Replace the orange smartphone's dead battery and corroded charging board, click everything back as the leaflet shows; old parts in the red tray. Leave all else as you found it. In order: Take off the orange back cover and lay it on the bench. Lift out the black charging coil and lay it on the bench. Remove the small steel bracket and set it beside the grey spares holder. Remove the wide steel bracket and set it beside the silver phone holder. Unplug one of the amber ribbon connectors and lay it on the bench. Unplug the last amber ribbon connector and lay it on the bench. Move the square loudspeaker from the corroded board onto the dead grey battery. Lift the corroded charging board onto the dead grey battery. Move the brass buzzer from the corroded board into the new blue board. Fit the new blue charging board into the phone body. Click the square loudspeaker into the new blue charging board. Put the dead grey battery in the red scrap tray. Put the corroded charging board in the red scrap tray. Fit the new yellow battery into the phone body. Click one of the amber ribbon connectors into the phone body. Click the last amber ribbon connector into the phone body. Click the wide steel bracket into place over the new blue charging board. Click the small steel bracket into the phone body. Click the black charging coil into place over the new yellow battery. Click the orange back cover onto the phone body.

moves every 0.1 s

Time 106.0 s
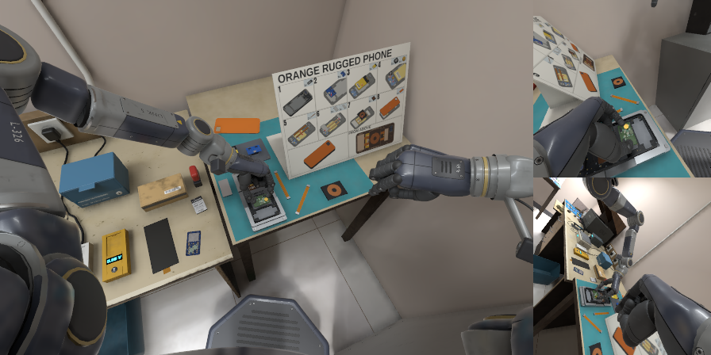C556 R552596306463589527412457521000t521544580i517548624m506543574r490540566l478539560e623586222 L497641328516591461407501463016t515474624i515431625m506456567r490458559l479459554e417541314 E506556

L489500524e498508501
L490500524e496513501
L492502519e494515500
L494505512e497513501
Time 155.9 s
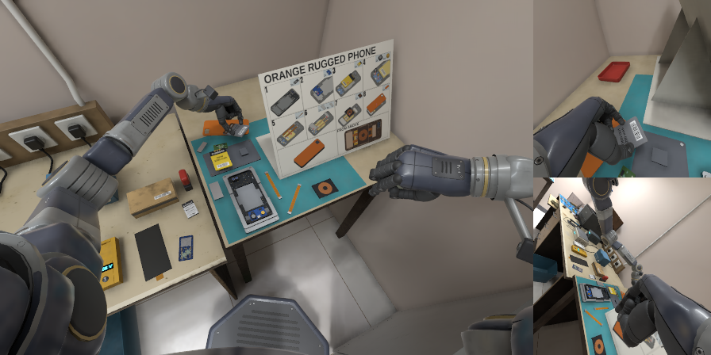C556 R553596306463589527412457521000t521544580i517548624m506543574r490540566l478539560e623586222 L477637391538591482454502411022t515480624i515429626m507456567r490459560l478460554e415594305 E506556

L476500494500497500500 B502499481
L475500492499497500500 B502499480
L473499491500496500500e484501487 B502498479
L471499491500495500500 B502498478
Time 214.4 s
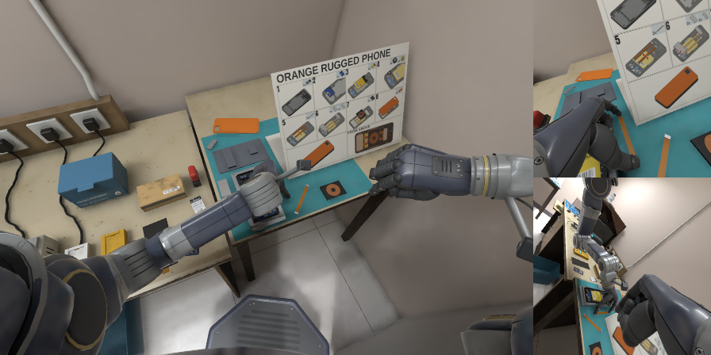C556 R552596306463589527412457521000t521544580i517548624m506543574r490540566l478539560e623586223 L511647343539591516537501407055t516501624i515405625m507456565r491459557l479459552e433625278 E506556

L499490498
L497484498
L490481494m500499499r500498499
L478482485
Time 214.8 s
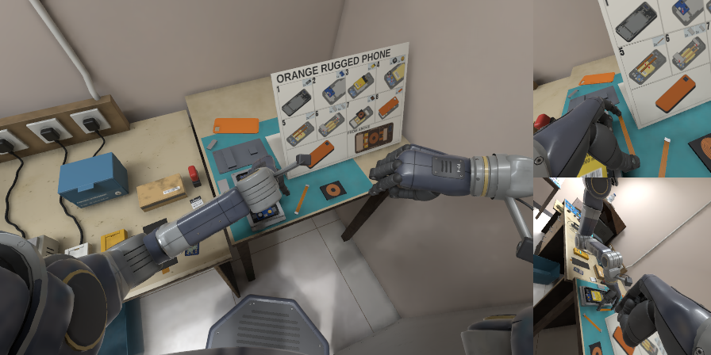C556 R552596306463589527412457521000t521544580i517548624m506543574r490540566l478539560e623586223 L510641342539591516537501407055t516501624i515405625m507455563r490458556l478458552e432624279 E506556

L469489480e485507470
L468498480e484508463
L475505484e488506467
L486509491e492502479
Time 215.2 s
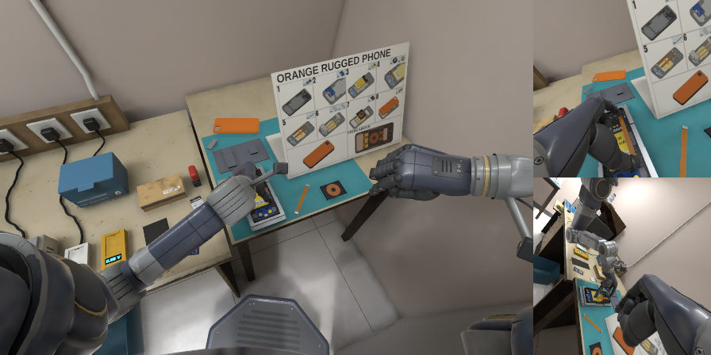C556 R552596306463589527412457521000t521544580i517548624m506543574r490540566l478539560e623586223 L498639334539591516537501407056t516501624i515405625m507455562r490457556l478458551e426627265 E506556

L494508496e496500490
Le499500497
L500501499
hold
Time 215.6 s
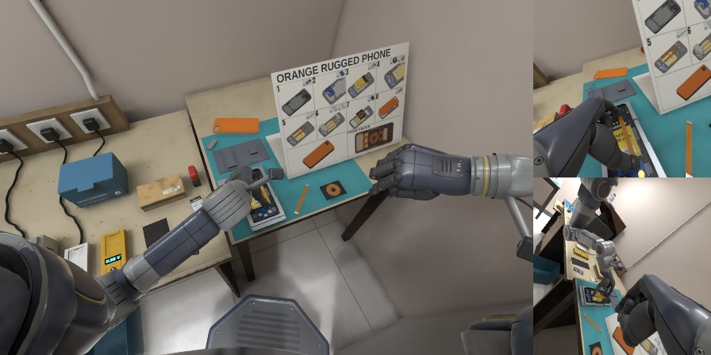C556 R552596306463589527412457521000t521544580i517548624m506543574r490540566l478539560e623586223 L496641333539591516537501407056t516501624i515405625m507455562r490457556l478458551e425628262 E506556

L499500499500499500500
hold
hold
L500503499
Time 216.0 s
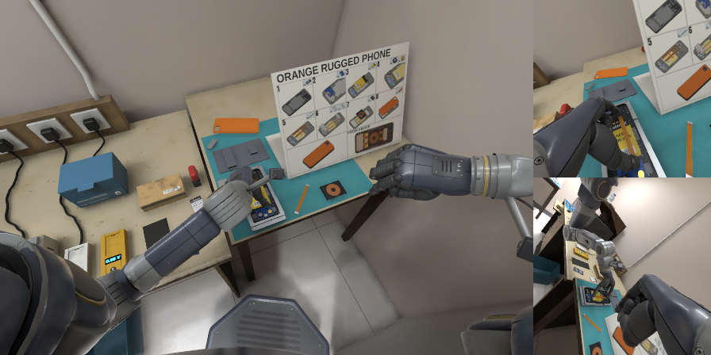C556 R552596306463589527412457521000t521544580i517548624m506543574r490540566l478539560e623586223 L496641333539591516538501407056t516501624i515405625m507455562r490457556l478458551e425628262 E506556

L500506499
L500507499
L499506499
L499506499
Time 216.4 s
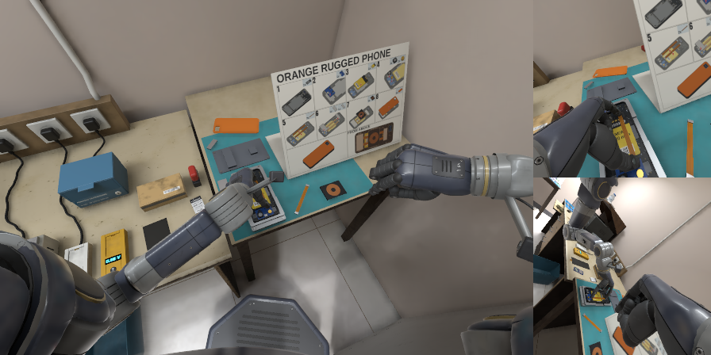C556 R552596306463589527412457521000t521544580i517548624m506543574r490540566l478539560e623586223 L497643333539591517538501407056t516500624i515405625m507455562r490457556l478458551e424628262 E506556

L499508499
L500509499
L500511500
hold
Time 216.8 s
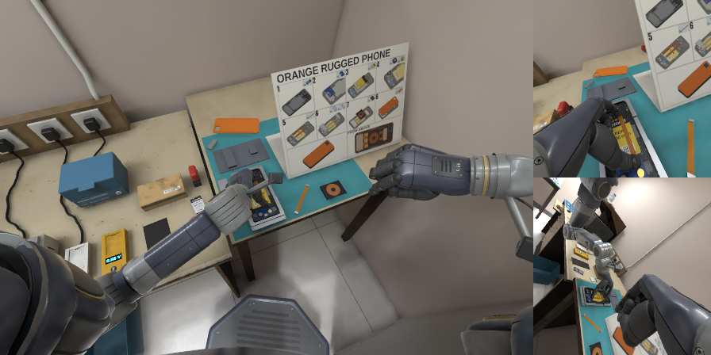C556 R553596306463589527412457521000t521544580i517548624m506543574r490540566l478539560e623586224 L496644334540590517538501407056t518501624i515405625m507455562r490457556l478458551e423627262 E506556

hold
L501506500
L501502499
L501499499
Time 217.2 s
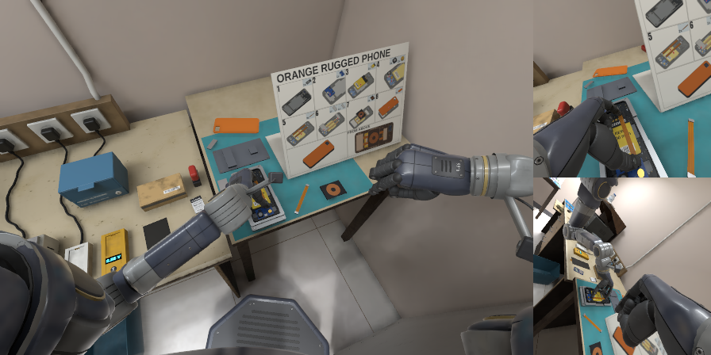C556 R552596306463589527412457521000t521544580i517548624m506543574r490540566l478539560e623586223 L496644334539591517538501407056t518500624i516405625m507455562r490457556l478458551e424627262 E506556

L500497499
L500496499
L499496499
hold
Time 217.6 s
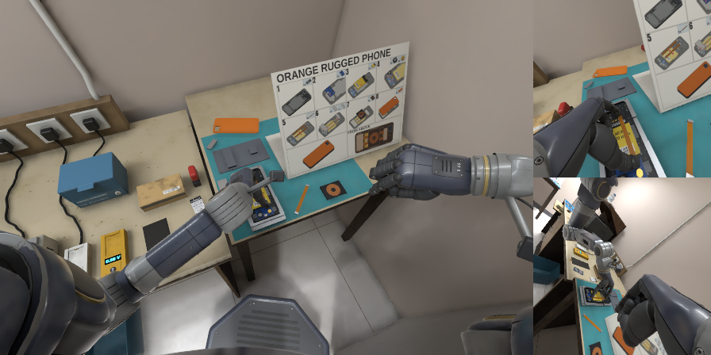C556 R552596306463589527412457521000t521544580i517548624m506543574r490540566l478539560e623586223 L497643333539591516538501407055t516500624i515405625m507455562r490457556l478458551e425628261 E506556

L499498499
hold
hold
hold
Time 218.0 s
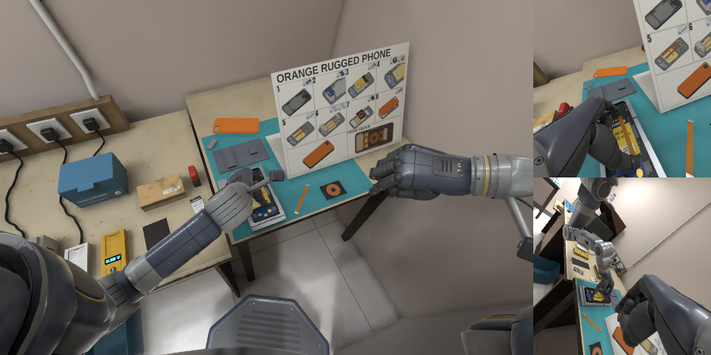C556 R552596306463589527412457521000t521544580i517548624m506543574r490540566l478539560e623586223 L497643333539591516538501407055t516500624i515405625m507455562r490457556l478458551e425628261 E506556

L499500499
L499501499
L499501499
hold
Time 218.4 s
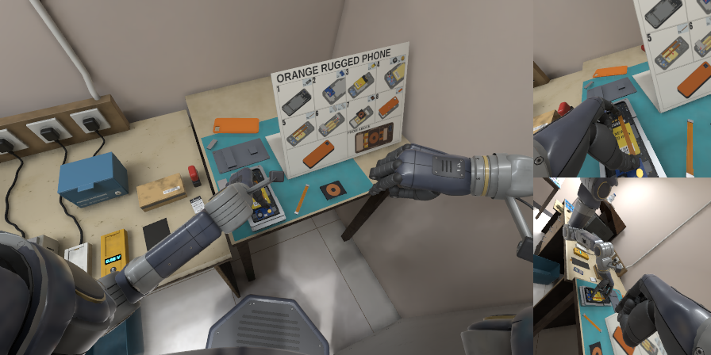C556 R552596306463589527412457521000t521544580i517548624m506543574r490540566l478539560e623586223 L497643333539591516538501407055t516500624i515405625m507455562r490457556l478458551e425628261 E506556

hold
L499499499
L499498499t499494502i500507502m500501503r500501502l500501501
L499497499t499502501i500499501m500501506r500501503l501501504
L499496499t499508500i500493500m500503509r500502508l501502507
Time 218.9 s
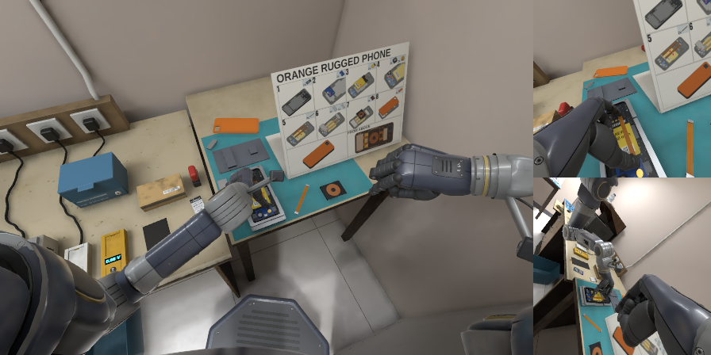C556 R552596306463589527412457521000t521544580i517548624m506543574r490540566l478539560e623586223 L496643333539591516538501407055t516500625i515405626m507455564r490458557l478459552e425628261 E506556

L500494499t500509499m499501509r500501505
L500493499l500501504
Lr500500502
Ll500500501
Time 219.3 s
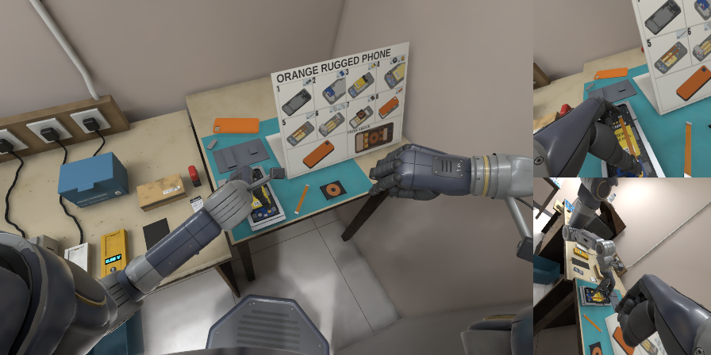C556 R552596306463589527412457521000t521544580i517548624m506543574r490540566l478539560e623586223 L497641333539591516538501407066t515509624i515399625m506457574r490459563l479461559e426628262 E506556

Lr500500502
Lr500500502
L499499499t499495500i500504500r500501502
L500497496500501500500t500495501i501506501
L502495493500503500500t500486503i501515503m501500498r500500498l500500498
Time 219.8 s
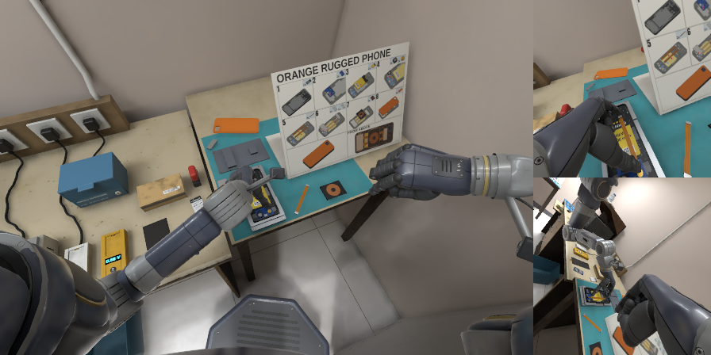C556 R552596306463589527412457521000t521544580i517548624m506543574r490540566l478539560e623586223 L497640333539591516538501407062t515506624i515401625m506457574r490460566l479461559e426628262 E506556

L502495493500509500500t500496501i500504501m501500500r499500500l501500500
L502497493500514500500t500501499i500497499l500500501
L503499491500517500500m500500501r500500501
L506500490500518500500i500495499e476487507
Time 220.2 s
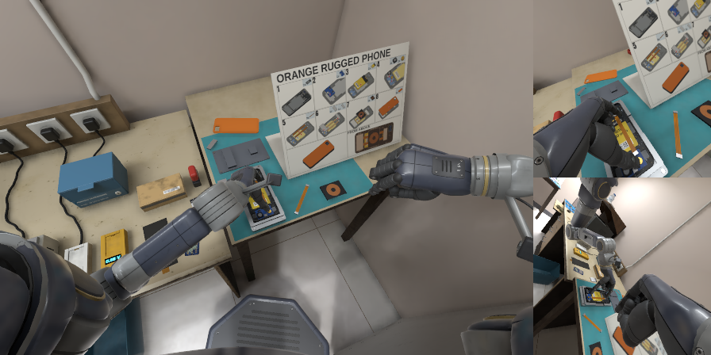C556 R552596306463589527412457521000t521544580i517548624m506543574r490540566l478539560e623586223 L498639329541591509519501402057t515502625i515404626m507457574r490460566l479461560e419625263 E506556

L510500493500518499500
L515499497500518499500
L521500502500519500500
L526500506500519500500
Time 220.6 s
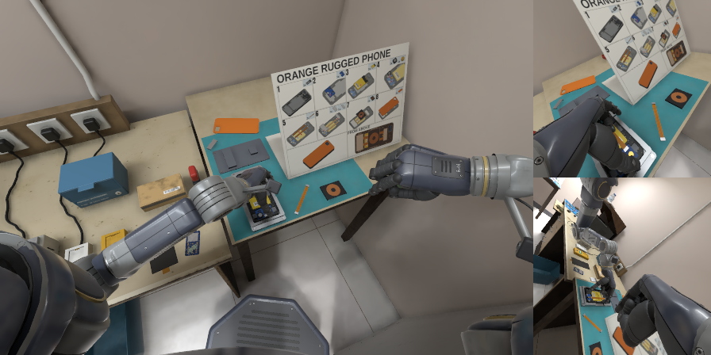C556 R552596306463589527412457521000t521544580i517548624m506543574r490540566l478539560e623586223 L504639327542591498495501400059t515504624i515402626m506457574r490460566l478461560e415621270 E506556

L529500510500518500500e505488536
L529500512500517499500e506485538
L525502511501515499500
L519506508501511499500
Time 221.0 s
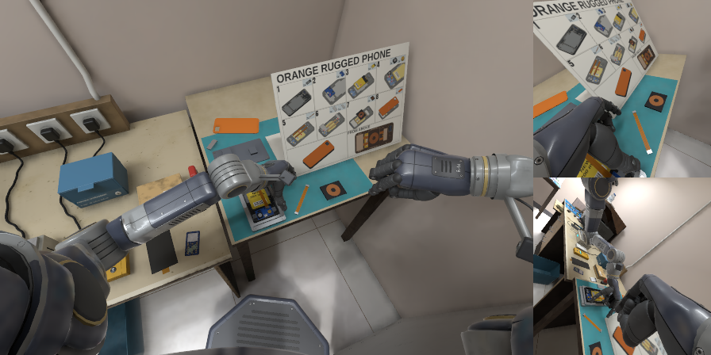C556 R552596306463589527412457521000t521544580i517548624m506543574r490540566l478539560e623586223 L518640332539591486466500406059t515504624i515402626m506457574r490460566l478461560e417615285 E506556

L512510504500506499500
L505512502
L502508500
hold
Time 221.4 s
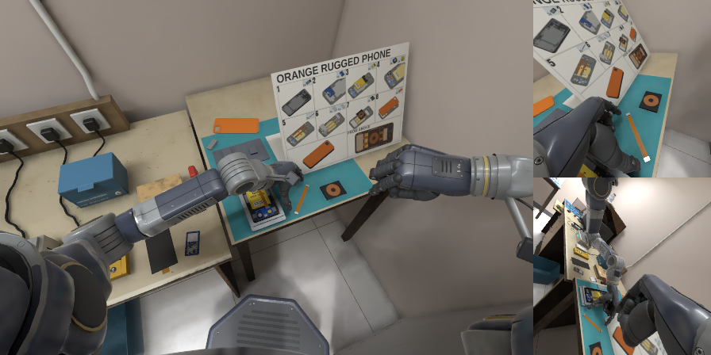C556 R552596306463589527412457521000t521544580i517548624m506543574r490540566l478539560e623586223 L521644333539591484460500408059t515504624i515402626m506457574r490460566l478461560e419615287 E506556

L499500499
hold
L500500499
L506499497
L512500494
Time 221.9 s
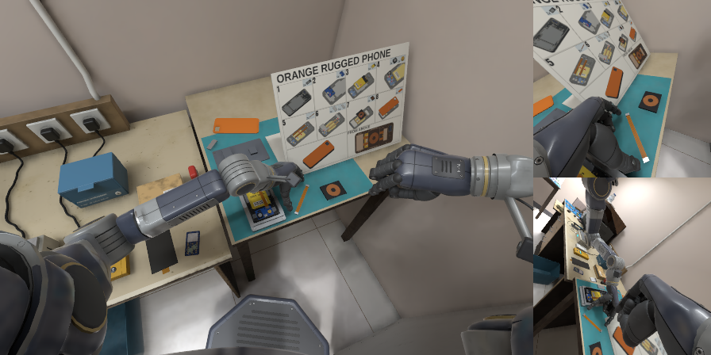C556 R552596306463589527412457521000t521544580i517548624m506543574r490540566l478539560e623586223 L523644333539591484461501408059t515504624i515402626m506457574r490460566l478461560e420615287 E506556

L511504493
L507507495
L503506497
L500504499
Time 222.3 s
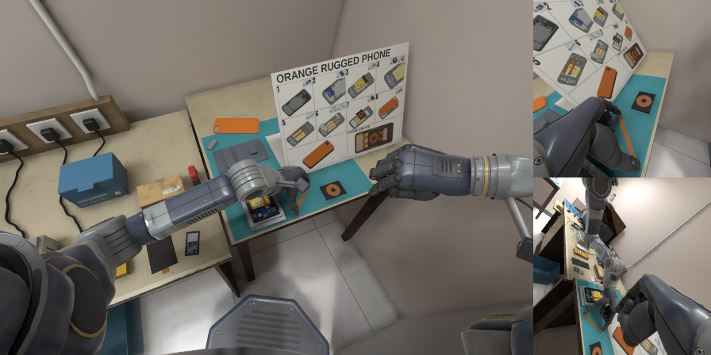C556 R552596306463589527412457521000t521544580i517548624m506543574r490540566l478539560e623586223 L526646331539591484461501408059t515504624i515402626m506457574r490460566l478461560e423617287 E506556

L499503500
L499503500
hold
hold
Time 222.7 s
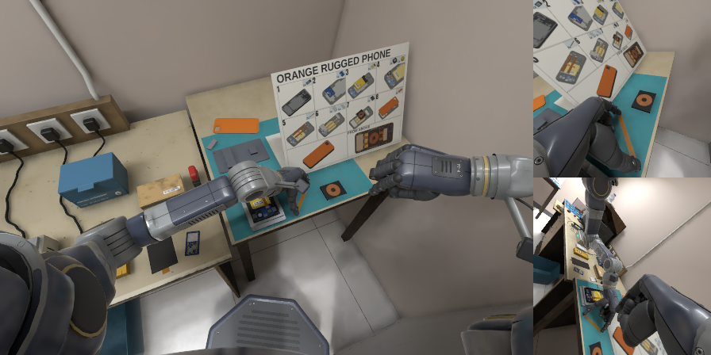C556 R552596306463589527412457521000t521544580i517548624m506543574r490540566l478539560e623586223 L526648331539590484461501408060t516504624i515402626m506457574r490460566l478461560e423617287 E506556

L499501499t499495500i499504500
Lt499494500
Lt499494500
Lt499494500i500505500
Li500505500
Lt499494501i500504501l500500499
Lt499489501i500509501m500500498r500500498l501500498
L499501499t499487501i500511502m500500497r500500497l501500497
Lm500500497r500500497
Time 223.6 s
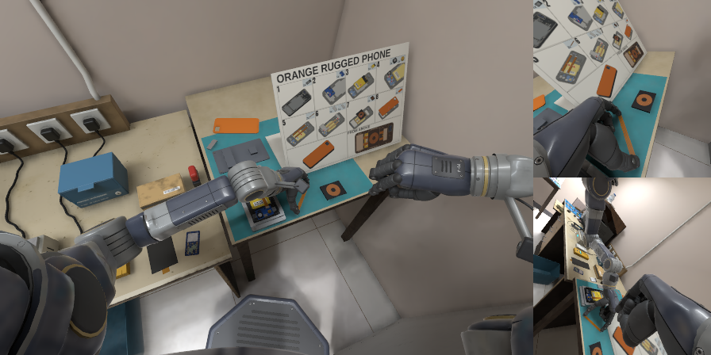C556 R552596306463589527412457521000t521544580i517548624m506543574r490540566l478539560e623586223 L526648331539590484461501408054t516500624i515405625m506457572r490460564l479461558e423617287 E506556

Lm500500497r500500497l501500497
Lm500500497r500500497
Lm500500497r500500497l500500498
Lm500500497r500500497l500500498
hold
L499500499m500500497r500499497l500499498
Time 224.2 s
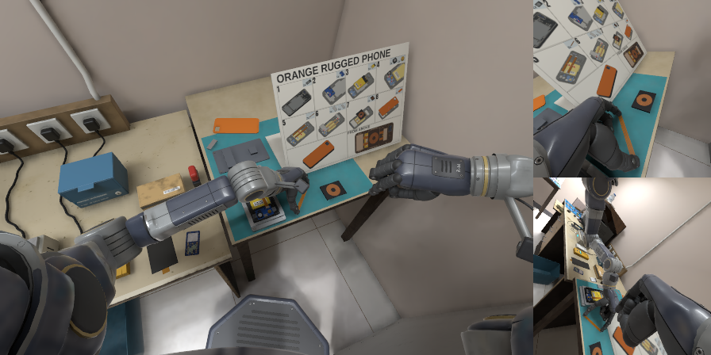C556 R552596306463589527412457521000t521544580i517548624m506543574r490540566l478539560e623586223 L526648331540590484461501408054t516500624i515405626m506456567r490460559l479461554e423617287 E506556

L499499499
L500498499
L500496499m500499498r499499499l500499498
L499493499e498495506
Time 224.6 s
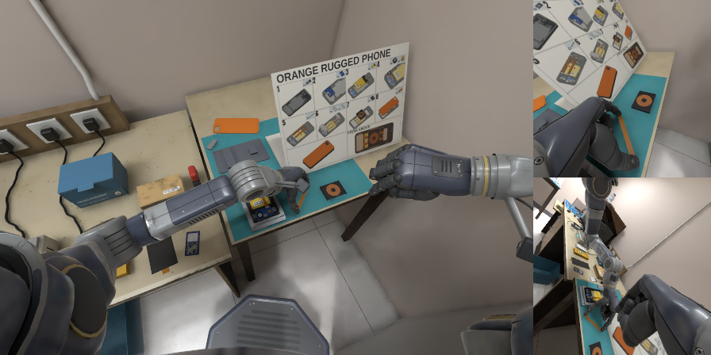C556 R552596306463589527412457521000t521544580i517548624m506543574r490540566l478539560e623586223 L526647331539591484461501408054t515500624i515404626m506456564r490459557l478459552e423617287 E506556

L498490499
L493482499m500499499r500499499
L487476499500499500500
L484482499500493500500
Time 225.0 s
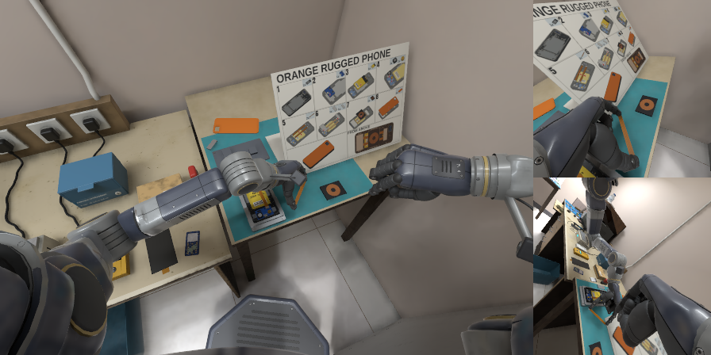C556 R552596306463589527412457521000t521544580i517548624m506543574r490540566l478539560e623586223 L522639331540591485463501407055t515500624i515404626m506455563r490458556l478459551e421615289 E506556

L484491499500486500500
L480497498500482500500
L474499498500481500500e497512476
L471499498500481500500e496510475
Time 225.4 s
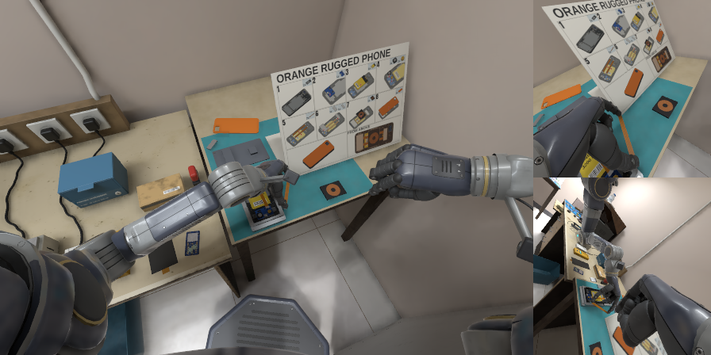C556 R552596306463589527412457521000t521544580i517548624m506543574r490540566l478539560e623586223 L513637331543590496489501401055t515500624i515404626m506455563r490458556l478459551e420620280 E506556

L470500498500482500500e498510474
L470500498500482500500e499509474
L471500498500481501500e501508477
L474500498500481501500e503507481
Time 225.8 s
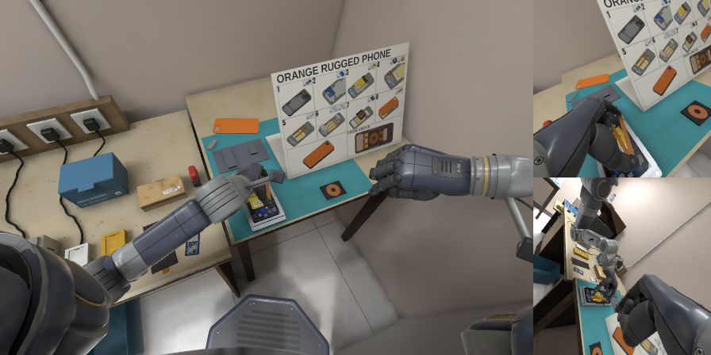C556 R552596306463589527412457521000t521544580i517548624m506543574r490540566l478539560e623586223 L500637331542590508517501402055t515500624i515404626m506455563r490458556l478459551e419624268 E506556

L476501498500482500500
L480502498500485500500
L484504498500489500500
L488508499500494501500
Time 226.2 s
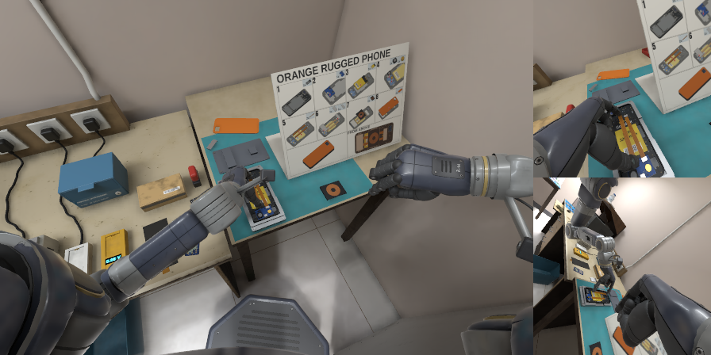C556 R552596306463589527412457521000t521544580i517548624m506543574r490540566l478539560e623586223 L492639331540590517537501407055t515500624i515404626m506455563r490458556l478459551e420626262 E506556

L491511499
L495508499
L498502499499500500500
L499500499
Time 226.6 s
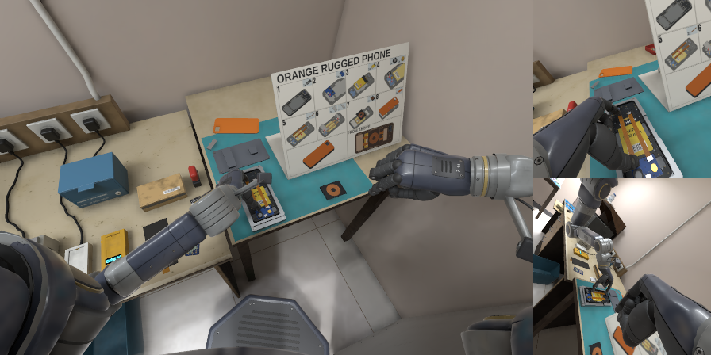C556 R552596306463589527412457521000t521544580i517548624m506543574r490540566l478539560e623586223 L491641331539591516538500407055t515500624i515404626m506455563r490458556l478459551e417625261 E506556

hold
hold
L500502499
L501504499500499500500
L501505499
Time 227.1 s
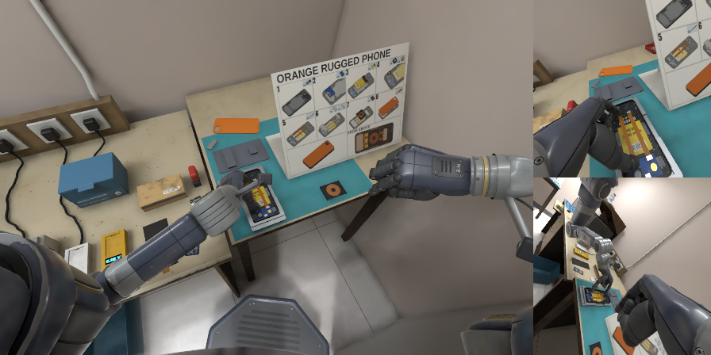C556 R552596306463589527412457521000t521544580i517548624m506543574r490540566l478539560e623586223 L491643331539591517538501408055t515500624i515404626m506455563r490458556l478459551e417625261 E506556

L501506499
L499506499
L499508499
L500510499
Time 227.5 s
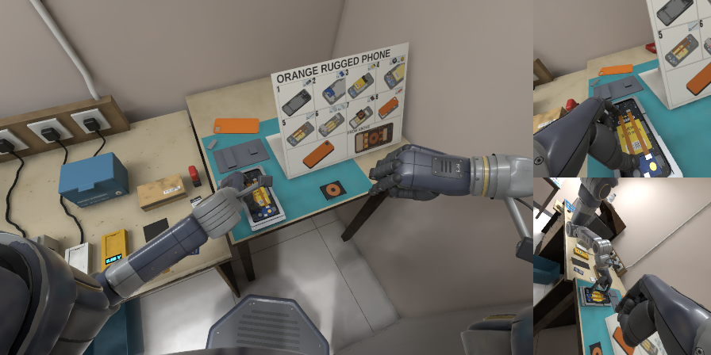C556 R552596306463589527412457521000t521544580i517548624m506543574r490540566l478539560e623586223 L491644331539590517539501408055t516500624i515404626m506455563r490458556l478459551e417624261 E506556

L500511500
L500511500
L500510500
L500507500
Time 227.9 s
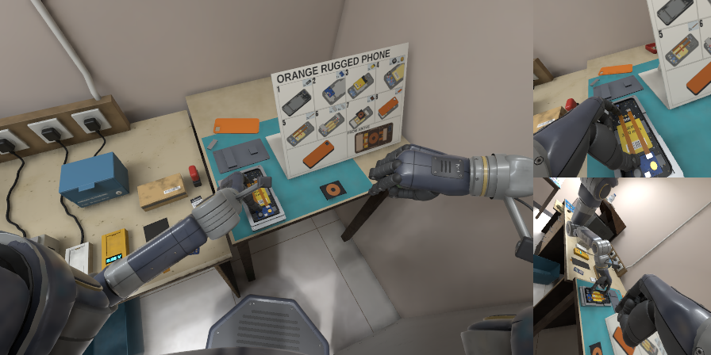C556 R553596306463589527412457521000t521544580i517548624m506543574r490540566l478539560e623586224 L491644332540590518538501408055t518499624i516404626m506455563r490458556l478459551e416624261 E506556

L500503500
L500500500
L500497500
L500496499
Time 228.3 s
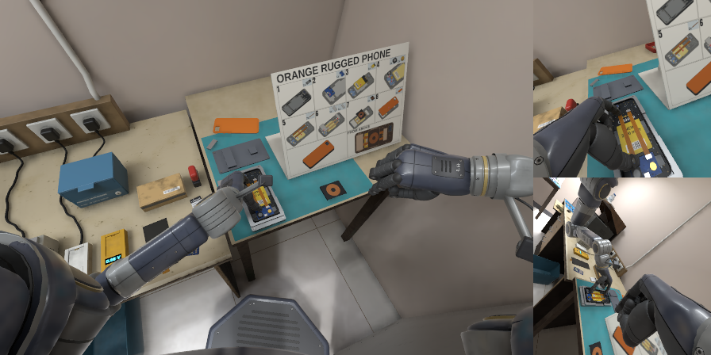C556 R552596306463589527412457521000t521544580i517548624m506543574r490540566l478539560e623586223 L491644331539591516538500408055t516500624i515404626m506455563r490458556l478459551e417625260 E506556

hold
L499497499
hold
hold
